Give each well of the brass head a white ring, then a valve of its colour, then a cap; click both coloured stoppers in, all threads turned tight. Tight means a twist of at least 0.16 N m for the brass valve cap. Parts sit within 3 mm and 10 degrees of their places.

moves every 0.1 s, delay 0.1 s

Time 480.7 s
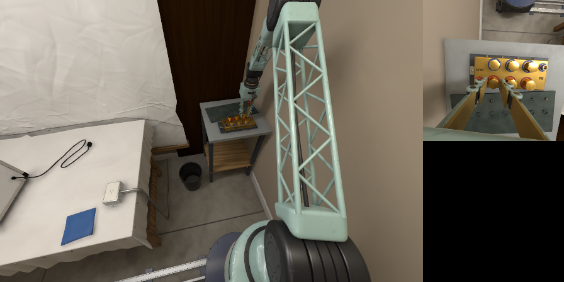C550 R564693479500600500404500473038e558524397

R500500500500460499500
R500500500500460499500
R500500500500460500500
R501500500500460500500
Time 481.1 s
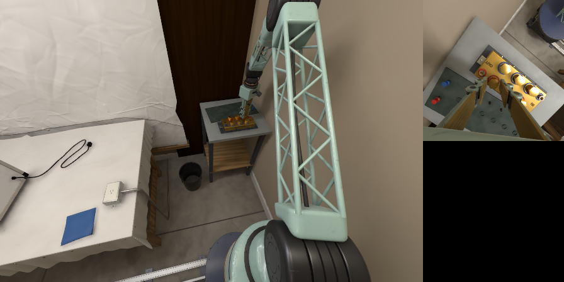C550 R564693479500600500436500423038e558524397

R500500500500460500500
R500500500500460500500
R500500500500460500500
R500500500500460500500
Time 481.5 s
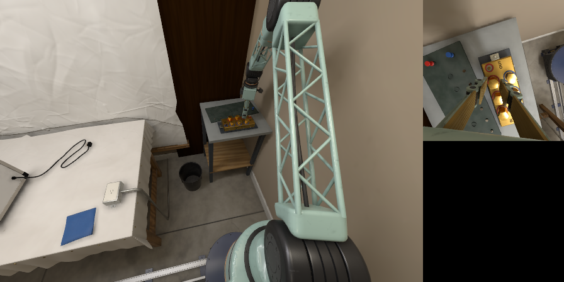C550 R564693479500600500492500400038e558524397

R500500500500460500500
R500500500500460500500
R500500500500464500484
R500500500500478500500
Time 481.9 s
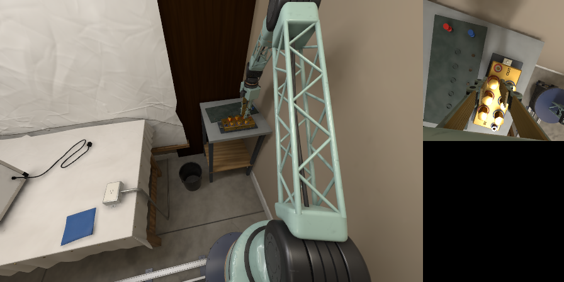C550 R564693479500600500550500413038e558524397

R500500500500497500500
R500500500500519500500
R500500500500534500500
R500500500500540500500
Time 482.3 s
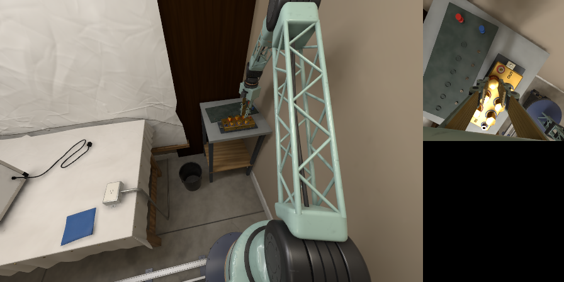C550 R564693479500600500544500410028e558524397

R500500500500541500500
R500500500500541500490
R500500500500541500500
R500500500500541500500
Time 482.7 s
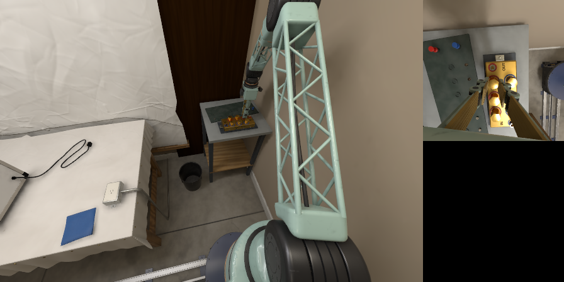C550 R564693479500600500484500401028e558524397

R500500500500541500500
R500500500500540500500
R500500500500540500500
R500500500500541500500
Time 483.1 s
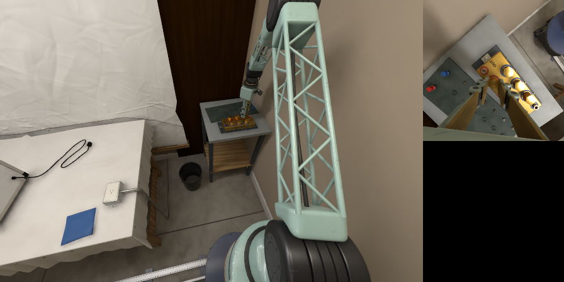C550 R564693479500600500430500429028e558524397

R500500500500541500500
R500500500500541500500
R500500500500541500500
R500500500500541500500
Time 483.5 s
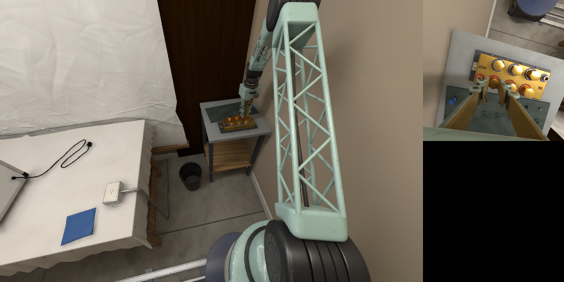C550 R564693479500600500401500483028e558524397

R500500500500540500500
R500500500500541500500
R500500500500541500500
R500500500500540500500
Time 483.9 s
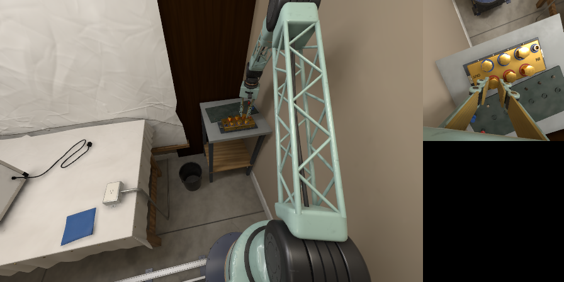C550 R564693479500600500410500544028e558524397

R500500500500541500500
R500500500500541500500
R500500500500541500500
R500500500500541500500
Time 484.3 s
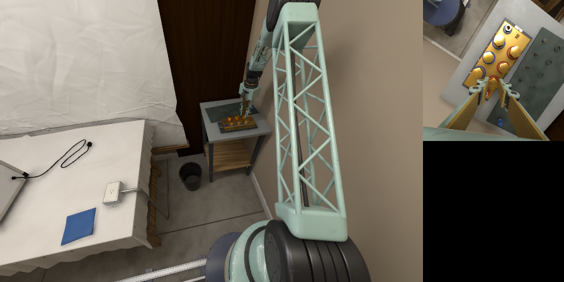C550 R564693479500600500452500588028e558524397

R500500500500541500500
R500500500500540500500
R500500500500540500500
R500500500500541500500
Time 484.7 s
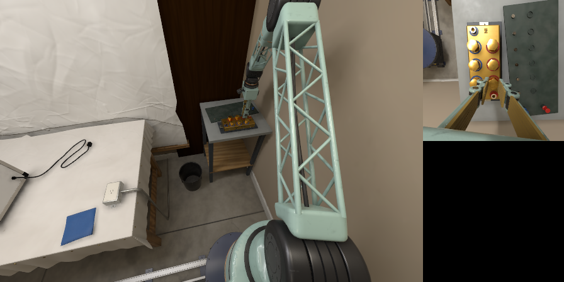C550 R564693479500600500511500599028e558524397

R500500500500541500500
R500500500500541500500
R500500500500541500500
R500500500500540500500
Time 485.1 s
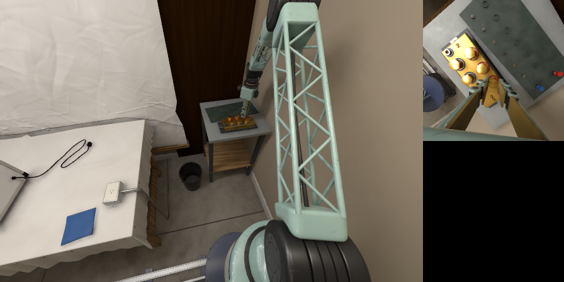C550 R564693479500600500567500574028e558524397

R500500500500540500500
R500500500500541500500
R500500500500533500500
R500500500500517500500
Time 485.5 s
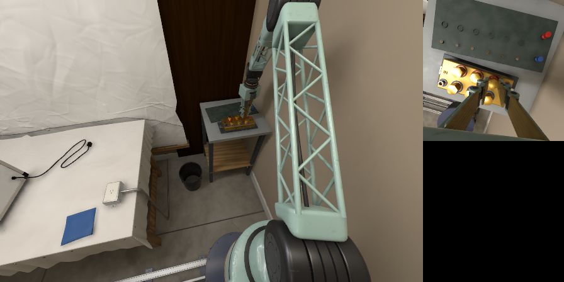C550 R564693479500600500597500523028e558524397

hold
hold
R500500500500498500510
R500500500500494500500
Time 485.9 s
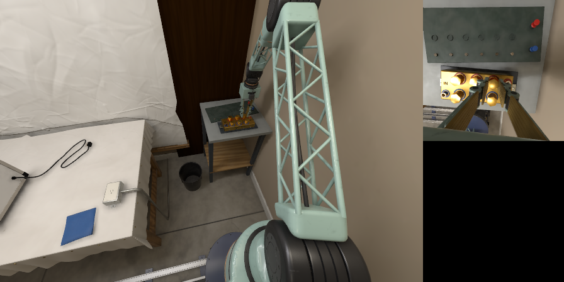C550 R564693479500600500599500514028e558524397

R500500500500480500500
R500500500500467500500
R500500500500461500500
R500500500500460500500
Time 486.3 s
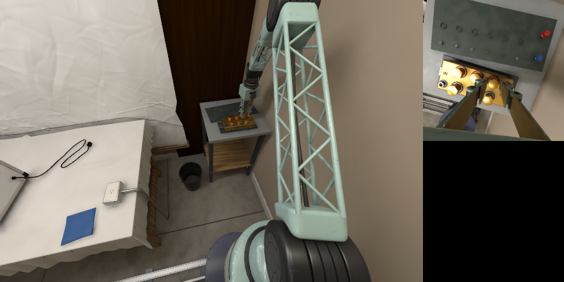C550 R564693479500600500588500548038e558524397

R500500500500459500500
R500500500500459500500
R500500500500460500500
R500500500500460500500
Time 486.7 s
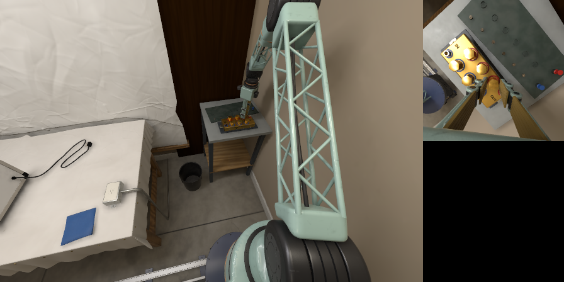C550 R564693479500600500544500590038e558524397

R500500500500460500500
R500500500500460500500
R500500500500460500500
R500500500500460500500
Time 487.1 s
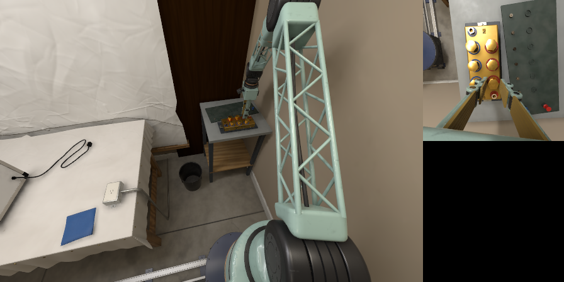C550 R564693479500600500484500599038e558524397

R500500500500460500500
R500500500500460500500
R500500500500460500500
R500500500500459500500
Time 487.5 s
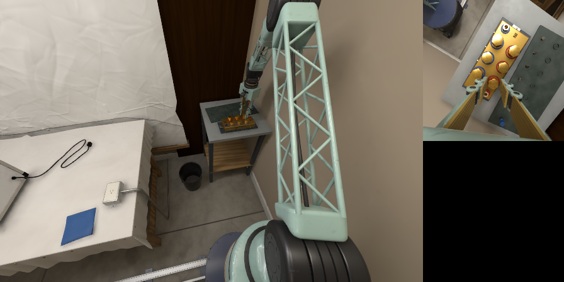C550 R564693479500600500431500572038e558524397

R500500500500460500500
R500500500500460500500
R500500500500460500500
R500500500500460500500
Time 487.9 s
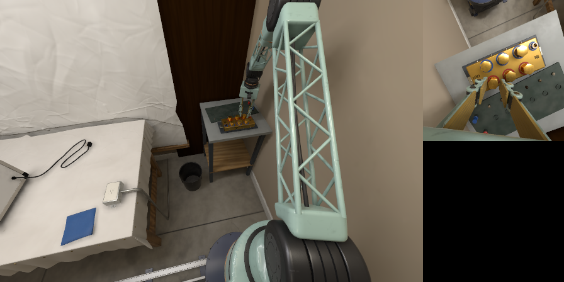C550 R564693479500600500402500519038e558524397

R500500500500460500500
R500500500500460500500
R500500500500460500500
R500500500500459500500
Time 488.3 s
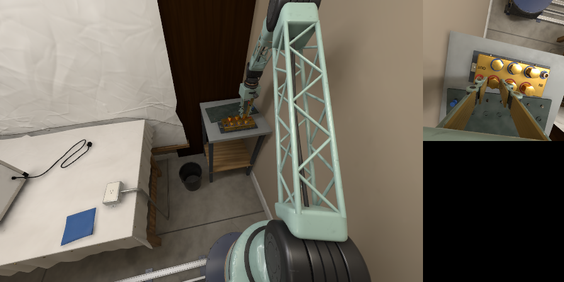C550 R564693479500600500409500459038e558524397

R500500500500460500500
R500500500500460500500
R500500500501460500500
R500500500501460500500
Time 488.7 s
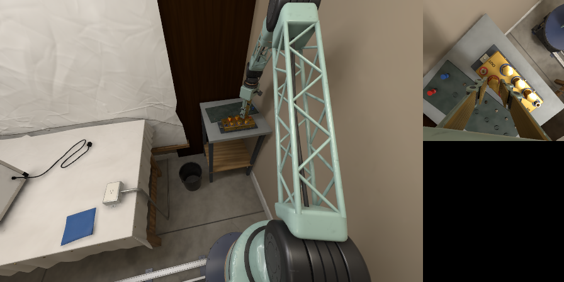C550 R564693479500600500449500414038e558524397

R500500500500460500500
R500500500500460500500
R500500500500460500500
R501500500500460500500
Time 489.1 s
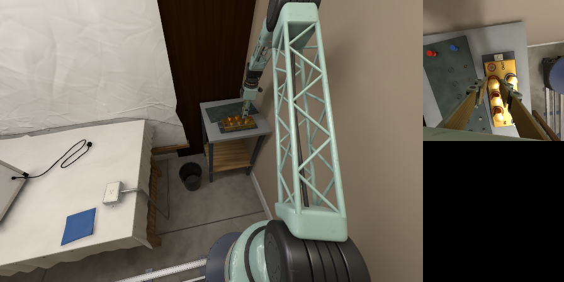C550 R564693479500600500507500400038e558524397

R500500500500459500500
R500500500500464500484
R500500500500478500500
R500501500500497500500
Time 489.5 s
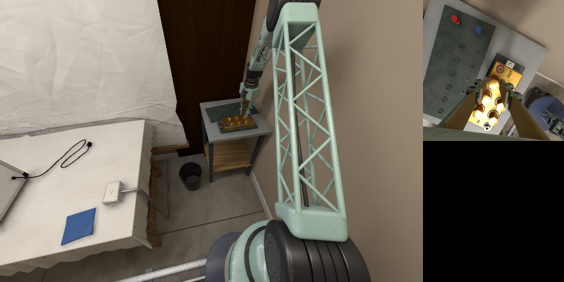C550 R564693479500600500559500419038e558524397

R500501500500518500500
R500499500500534500500
R500499500500540500500
R500499500500541500500
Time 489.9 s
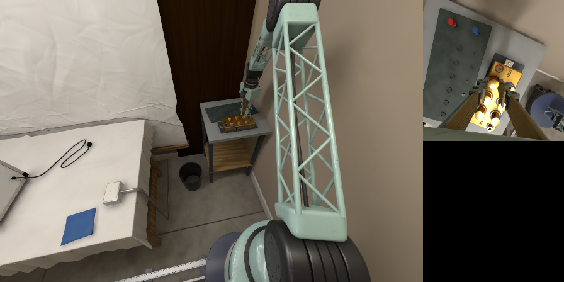C550 R564693479500600500531500405028e558524397

R500499500500540500490
R500499500500540500500
R500499500500540500500
R500499500500540500500
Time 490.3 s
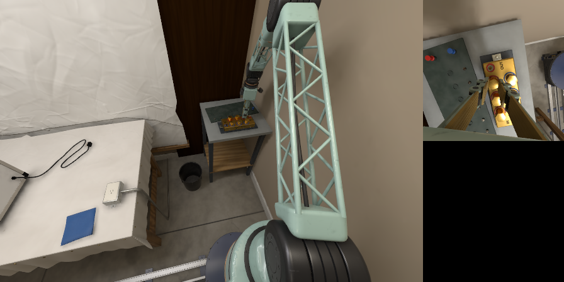C550 R564693479500600500470500405028e558524397

R500499500500540500500
R500499500500540500500
R500499500500540500500
R500499500500540500500
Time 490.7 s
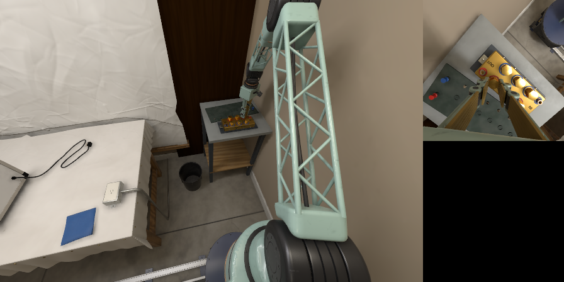C550 R564693479500600500421500439028e558524397

R500499500500540500500
R500499500500540500500
R500499500500540500500
R500499500500540500500
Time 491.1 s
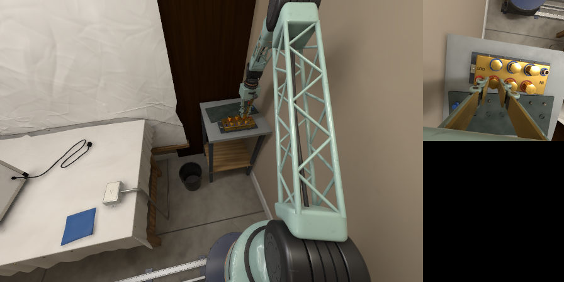C550 R564693479500600501400500495028e558524397

R500499500500540500500
R500499500500540500500
R500499500500540500500
R500499500500541500500
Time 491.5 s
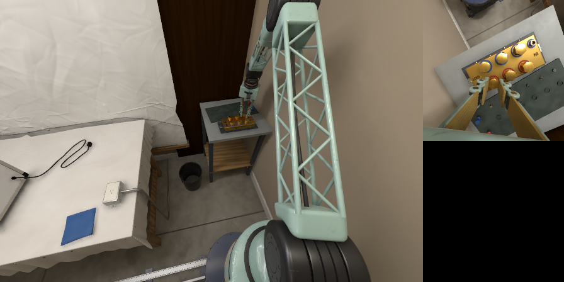C550 R564693479500600500415500553028e558524397

R500499500500541500500
R500499500500540501500
R500499500500540500500
R500499500500540500500
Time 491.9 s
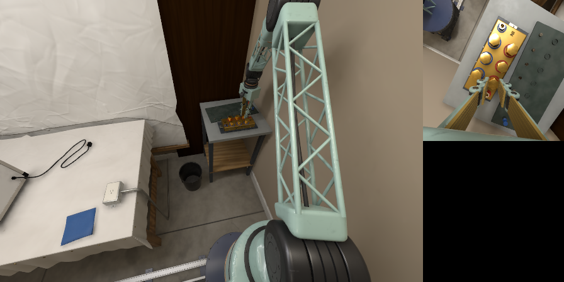C550 R564693479500600500461500592028e558524397

R500499500500540501500
R500499500500540501500
R500499500500537500500
R500499500500528500500
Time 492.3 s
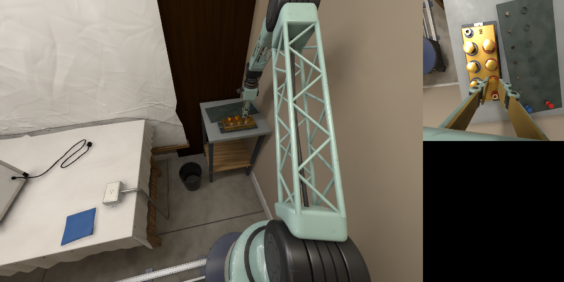C550 R564693479500600500520500598028e558524397

R500499500500521501500
R500499500500518500500
R500499500500517500500
R500499500500517500500
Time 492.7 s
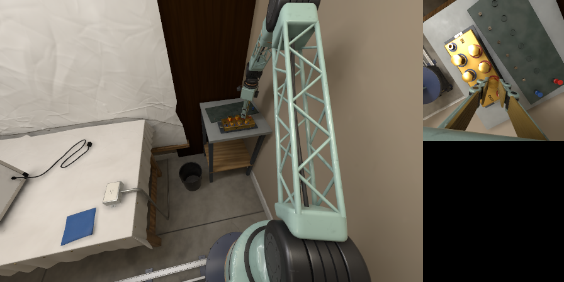C550 R564693479500600500550500587028e558524397

R500499500500515500500
R500499500500511500500
hold
hold
